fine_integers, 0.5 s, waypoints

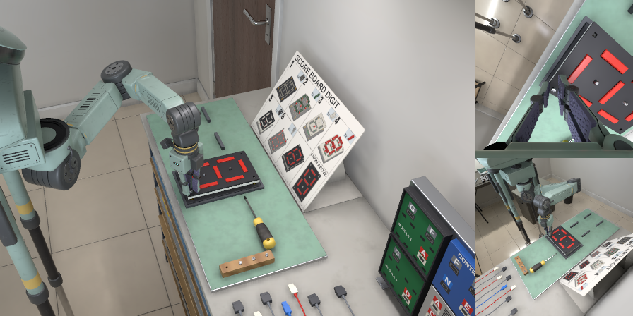R 565 -66 67, 0 0 -100, 84 55 0, 15. Base. Camera 333 -1082 1115, 26 69 -67, 94 -34 0
56529,-6599,6651,14924,27641,8,1500,0,0,0

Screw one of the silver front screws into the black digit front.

56264,-7015,6642,3452,31221,8,1503,-5,-4,1
